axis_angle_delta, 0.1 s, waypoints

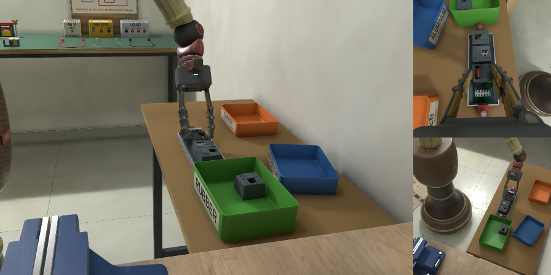R 705 -42 48, 7 -54 -84, -99 -13 0, 51. Camera 580 -1003 451, 14 91 -40, 99 -13 4

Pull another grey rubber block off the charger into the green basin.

position: -0.2 -0.1 2.8; rotation: -0.94 -0.34 -0.02 0.4; gripper: 4.2
